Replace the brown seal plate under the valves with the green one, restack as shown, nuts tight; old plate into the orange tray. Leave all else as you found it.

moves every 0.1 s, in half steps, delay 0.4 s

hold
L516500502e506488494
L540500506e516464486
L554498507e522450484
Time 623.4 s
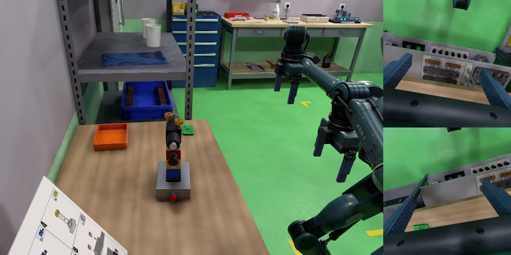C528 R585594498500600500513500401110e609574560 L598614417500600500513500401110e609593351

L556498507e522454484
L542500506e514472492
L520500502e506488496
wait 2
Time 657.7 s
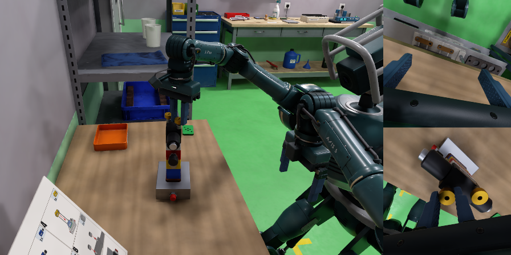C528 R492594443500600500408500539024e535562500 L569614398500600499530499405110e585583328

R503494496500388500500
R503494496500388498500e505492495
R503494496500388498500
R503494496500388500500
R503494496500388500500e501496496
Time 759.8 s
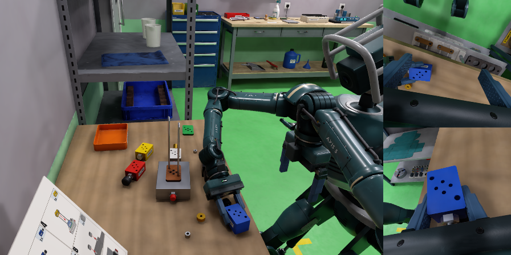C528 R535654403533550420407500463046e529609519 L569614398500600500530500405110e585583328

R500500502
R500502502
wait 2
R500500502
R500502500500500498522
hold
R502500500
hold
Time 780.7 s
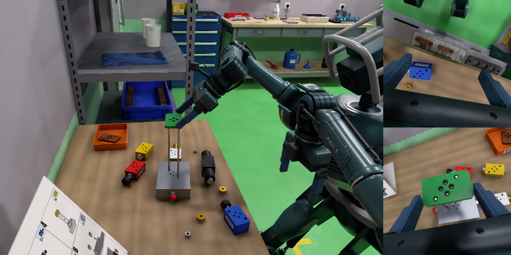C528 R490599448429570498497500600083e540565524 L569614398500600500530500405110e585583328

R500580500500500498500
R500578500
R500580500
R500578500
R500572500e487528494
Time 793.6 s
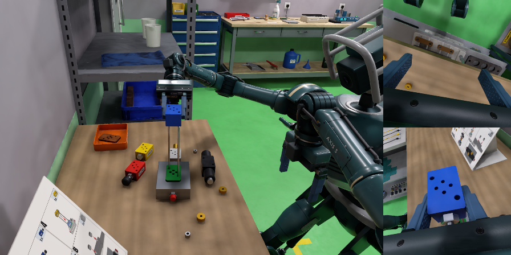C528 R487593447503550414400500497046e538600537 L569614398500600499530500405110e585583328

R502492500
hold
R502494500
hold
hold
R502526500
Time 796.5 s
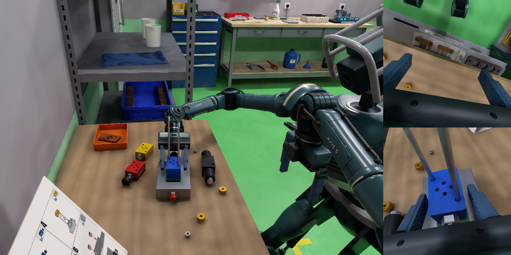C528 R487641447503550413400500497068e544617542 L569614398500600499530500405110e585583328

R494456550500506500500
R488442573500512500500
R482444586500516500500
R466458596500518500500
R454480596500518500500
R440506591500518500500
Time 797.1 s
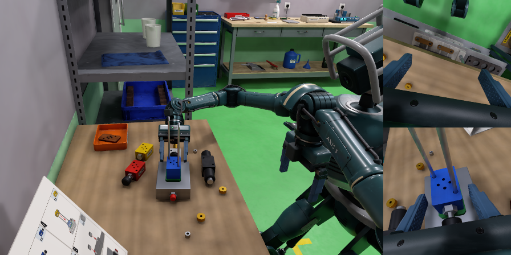C528 R486633457499550413400500501068e548614547 L569614398500600500530500405110e585583328

R432530582500520500500
R427544573500520500500
R425548573500518500500
R436538568502516500500e479508480
R449526560502514500500e486498486
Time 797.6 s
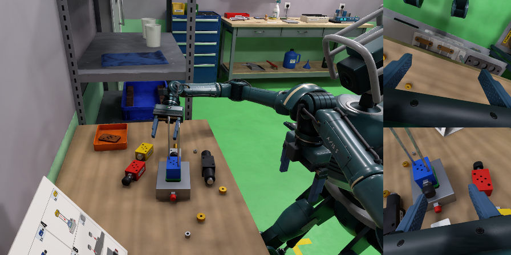C528 R471631483483550415402500520068e552611552 L569614398500600500530500405110e585583328

R470512535e491496490
R490504512500504500500e496500497
hold
hold
hold
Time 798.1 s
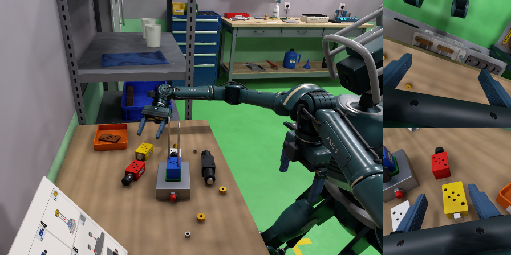C528 R458638497474550417405500531068e548613548 L569614398500600499530500405110e585583328

hold
R498502500
hold
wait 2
R498524489
R493546479
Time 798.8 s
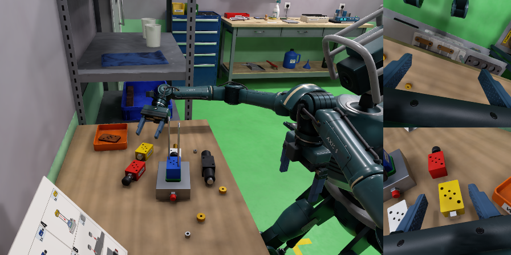C528 R458639497473550418405500531068e548613548 L569614398500600499530500405110e585583328

R492560472
R492558472
R493546479
R494530487
R497514493
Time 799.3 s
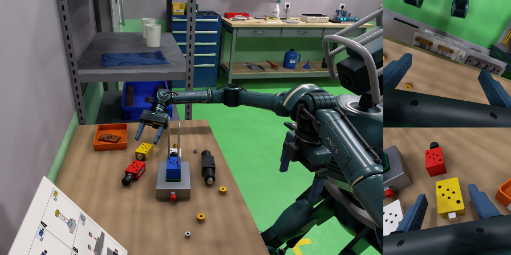C528 R457647493473550418405501531068e546616546 L569614398500600499530500405110e585583328

hold
R500500500
R500500500500500500460
R500500500500500500460
R500500500500500500460
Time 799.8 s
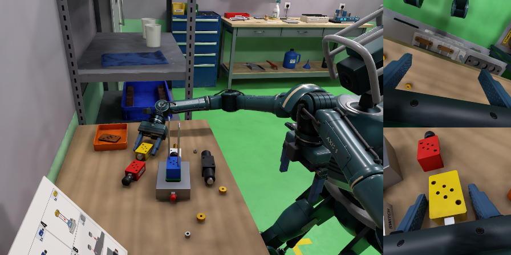C528 R456654490473550418405500531068e545619543 L569614398500600499530500405110e585583328

R500500500500500500460
R500500500500500500460
R500500500500500500490
R500500500500500500490
R500500500500500500490
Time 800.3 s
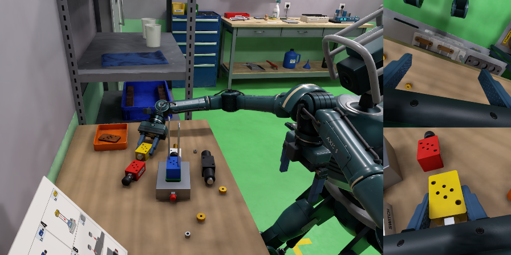C528 R456654490473550418405500531046e545619543 L569614398500600499530500405110e585583328

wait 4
R502480500500498500500
R505454497500496500500
R510418489500494502500
R521392485498490502500
R527386482498488502500
R530388479498488502500
R535392475498488502500
R537396474498488500500
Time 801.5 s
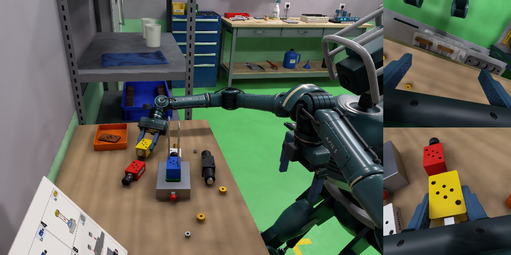C528 R457643489476551417404500528046e545614545 L569614398500600499530499405110e585583328

R541398470498488500500
R546402465498490502500
R555408461498490502500e503472507
R562414458498488500500e503474507
R569426453498488500500e505478505
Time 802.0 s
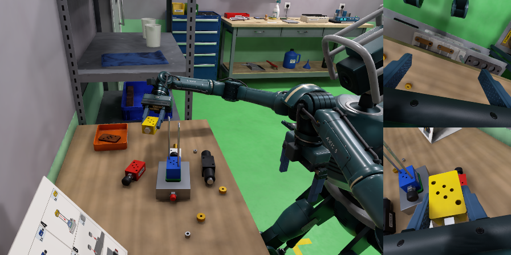C528 R466616483486551415401500517046e545606546 L569614398500600499530499405110e585583328

R574438445498488500500
R581454441500488500500
R585464439498488500500
R582476445498488500500
R568486455498490502500
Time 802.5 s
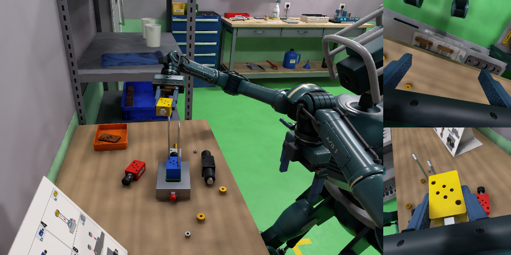C528 R483594471494550414400500507046e546600547 L569614398500600499530499405110e585583328

R541492472
R513496492498498500500
R500496502
hold
hold
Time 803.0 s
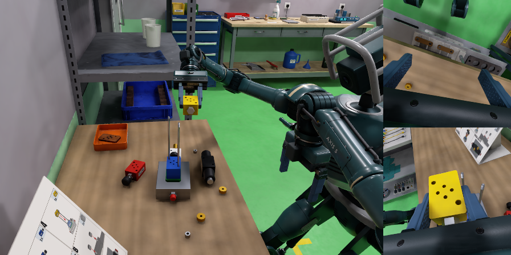C528 R503588457503550414400500497046e548600549 L569614398500600499530500405110e585583328

R500496500
hold
R500494500
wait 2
R500496500
hold
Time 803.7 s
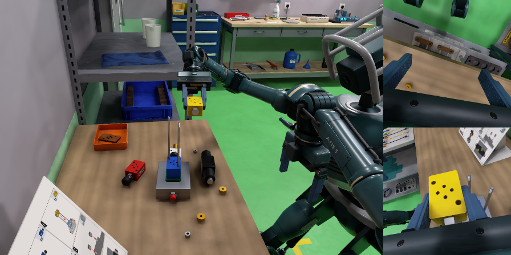C528 R503588456503550414400500496046e548600549 L569614398500600499530500405110e585583328

R487488492
R462476475
R440476462
R430490456
R443506464e467492454
R469518479
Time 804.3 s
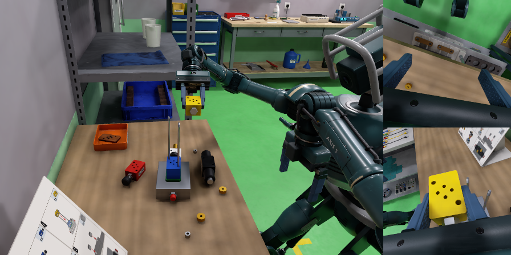C528 R499586454503550413400500496046e544599545 L569614398500600499530499405110e585583328

R491520494
R500518500
R500512502
R502510500
R502510500
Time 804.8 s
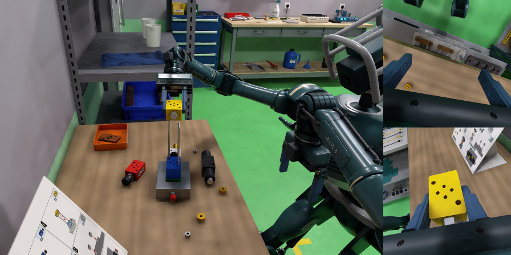C528 R488588446503550414400500496046e537598535 L569614398500600499530499405110e585583328

R502508500
R500508500
hold
R502496500
hold
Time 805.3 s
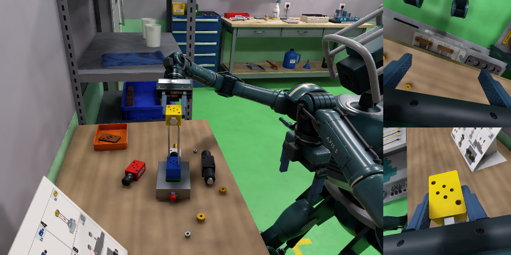C528 R487593446503550414400500497046e537600536 L569614398500600499530499405110e585583328

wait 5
R502526500
R502558500
R502582500
R502584498
R502586500
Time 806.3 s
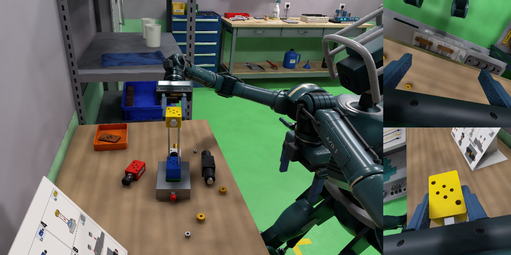C528 R487595446503550413400500496046e538601537 L569614398500600499530500405110e585583328

R502586500
R502582500
R502572500e509520508
R502552500
R502530500
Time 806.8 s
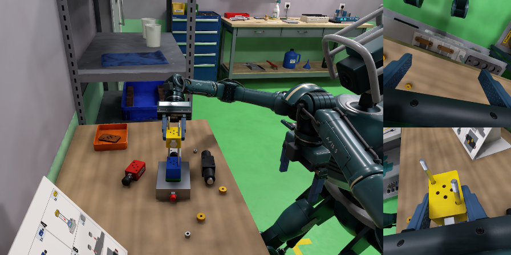C528 R487616446503550413400500497046e541610541 L569614398500600499530500405110e585583328

R502512500
hold
hold
R502500500
R502500498500500500522
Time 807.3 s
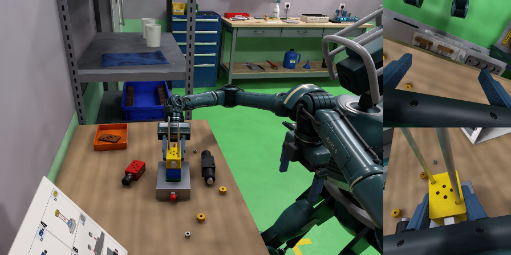C528 R487631446503550413400500497046e543614542 L569614398500600499530500405110e585583328

hold
hold
hold
hold
hold
R499496504
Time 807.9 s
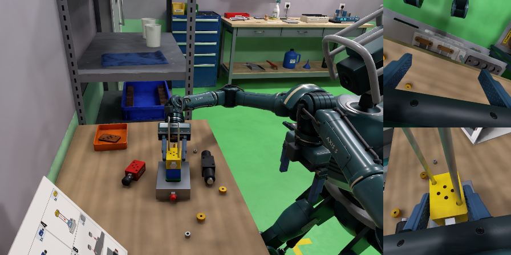C528 R487631446503550413400500497066e543614542 L569614398500600499530500405110e585583328

R498480522
R493460543500504500500
R482446560500512500500
R467446563500516500500
R448462554500516500500
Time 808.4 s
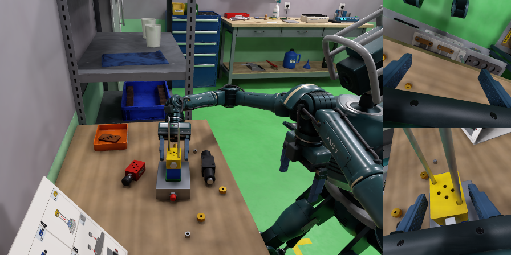C528 R487629448503550413400500497068e543613543 L569614398500600500530500405110e585583328

R433484539500516500500
R421514525500518500500
R414538516500520500500
R417562510500520500500
R426574508500520500500
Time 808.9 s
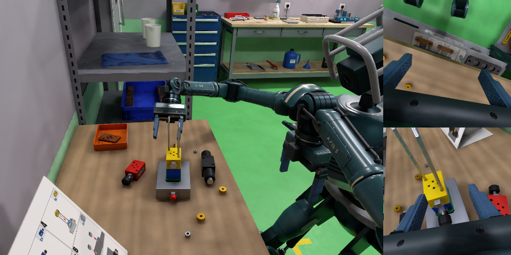C528 R477618462492550414400500510068e545609546 L569614398500600499530500405110e585583328

R444576509500520500500
R462566510502516500500
R481542507502510500500
R493516503
hold
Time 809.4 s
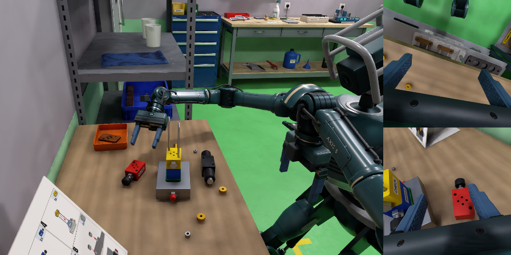C528 R457633466477549416404501527068e540615538 L569614398500600499530500405110e585583328

hold
hold
hold
R498500500
hold
hold
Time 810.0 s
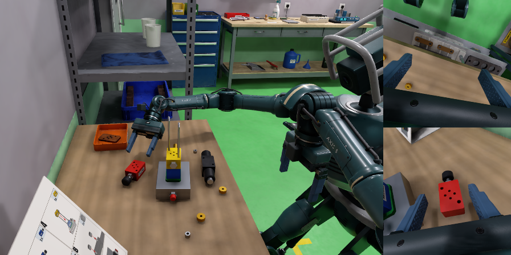C528 R454639467473550418405500531068e540616537 L569614398500600499530500405110e585583328

hold
R498522489
R493546479e492512485
R492562474
R492558474
R493548479
R494530485
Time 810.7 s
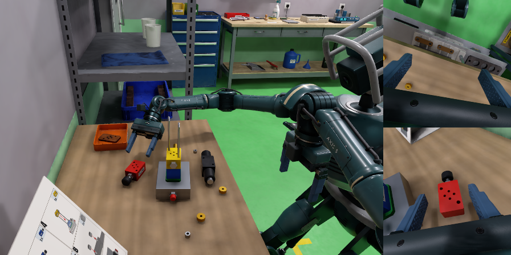C528 R453644464473550418405500531068e539618536 L569614398500600499530500405110e585583328

R497516493
hold
R500500500
R500500500500500502460
R500500500500500502460
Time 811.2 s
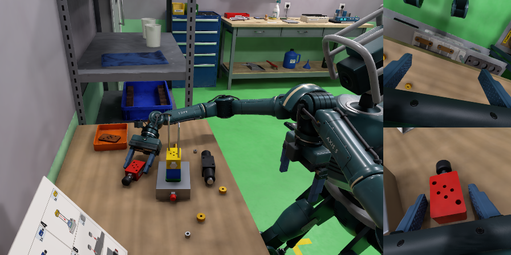C528 R452654460473550418405500531068e537622531 L569614398500600499530500405110e585583328

R500500500500500500460
R500498500500500498460
R500500500500500500460
R500500500500500500490
R500500500500500500490
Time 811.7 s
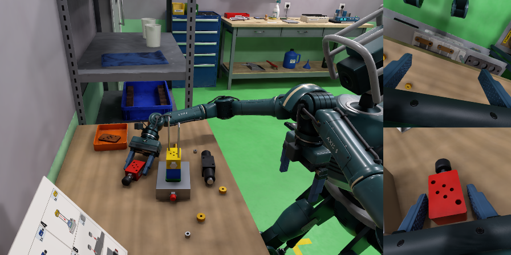C528 R452654460473550418405500531050e537622531 L569614398500600499530500405110e585583328

R500500500500500500490
hold
hold
hold
hold
R502480500500498500500
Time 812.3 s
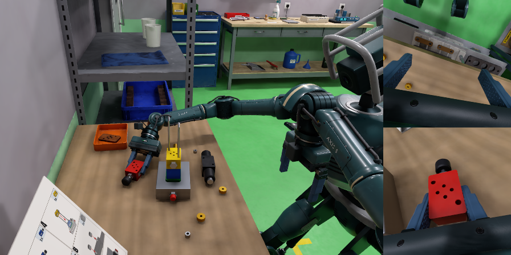C528 R452654460473550418405500531046e537622531 L569614398500600499530500405110e585583328

R502458500
R507422497498494502500
R515396496496492501500
R518386499498490502500
R520388501498490502500
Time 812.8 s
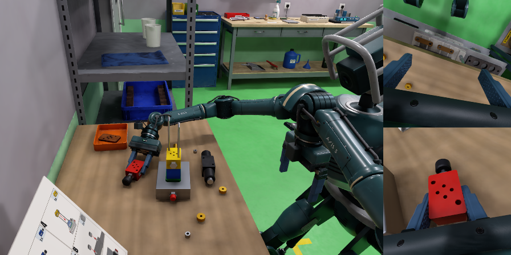C528 R452652460474551418405500530046e537621531 L569614398500600499530499405110e585583328

R522390500498490502500
R525390498498488500500
R527394496498488500500
R529394497498490502500
R535396498498490502500
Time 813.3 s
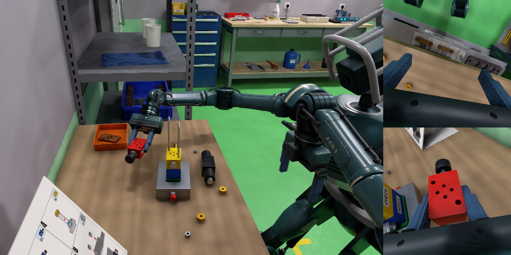C528 R457625460481551416402500522046e536610533 L569614398500600499530499405110e585583328

R541400497498490500500e504458503
R553406497498490500500
R563418496498490502500
R576440496496490501500
R588464494498490500500
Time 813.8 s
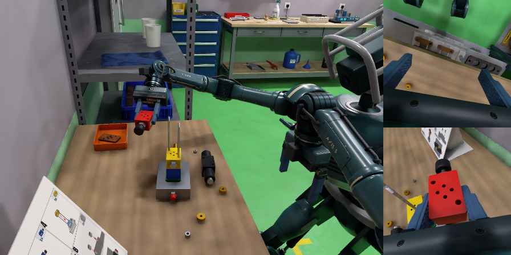C528 R467596459491551414401500511046e535600533 L569614398500600499530499405110e585583328

R596490496498490500500
R600504494498488500500
R594510495498490500500
R580504497498492500500
R549500498498494500500
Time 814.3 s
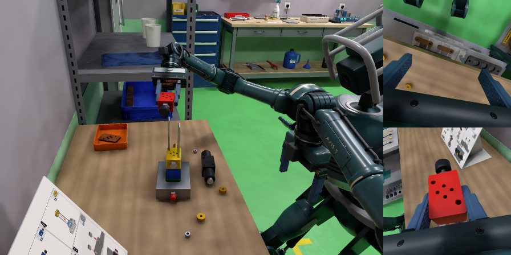C528 R490586457498550414400500502046e541597541 L569614398500600500530500405110e585583328

R516498501
hold
hold
R484486489
R464476476
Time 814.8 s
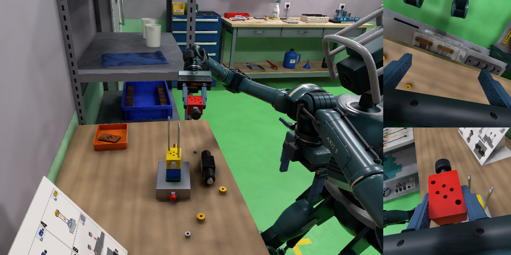C528 R503588457503550414400500496046e548599549 L569614398500600500530500405110e585583328

R445476464e459482453
R438482459
R447496467
R464510476
R482518489
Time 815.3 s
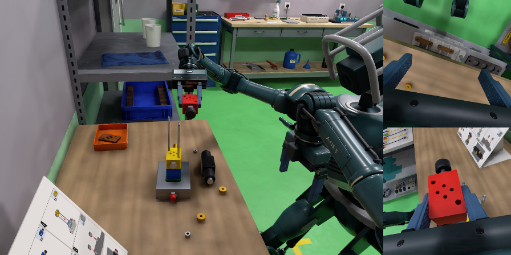C528 R494585451504551414400500496046e542597542 L569614398500600499530499405110e585583328

R492518497
R500514500
R502512500498500500500
R502510500
R502508502
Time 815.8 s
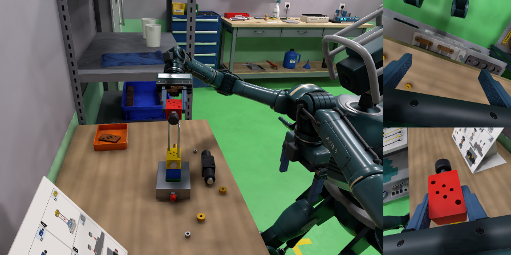C528 R487588446503550414400500496046e537597535 L569614398500600499530499405110e585583328

R502508502
R502506500
R500502500
hold
hold
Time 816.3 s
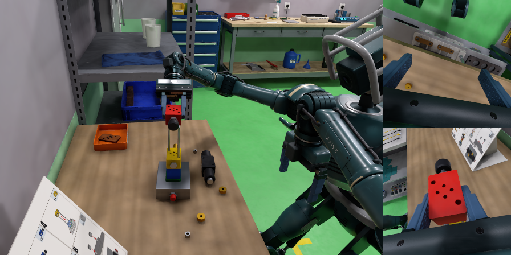C528 R487592446503550414400500496046e537599536 L569614398500600499530500405110e585583328

R502526500
R502560500
R500582502498500500500
R500582500
R502582500
